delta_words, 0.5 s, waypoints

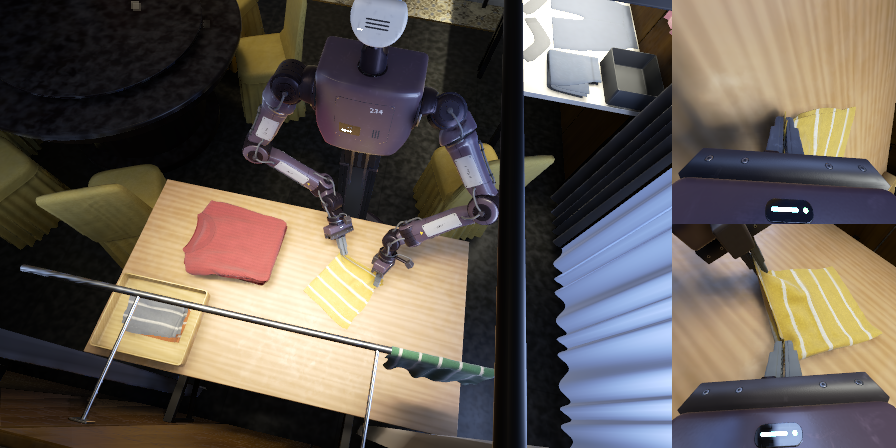R 91 1434 603, 25 66 -71, -80 -28 -54, 3. L 220 1444 479, -19 85 -49, -55 -50 -67, 3. Base. Camera 2265, 4 89 45, 100 -4 0

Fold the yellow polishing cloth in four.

R left 1 down 3 away 4 tipleft 1 open 13 L right 3 up 4 tipaway 0 open 14 B500500500
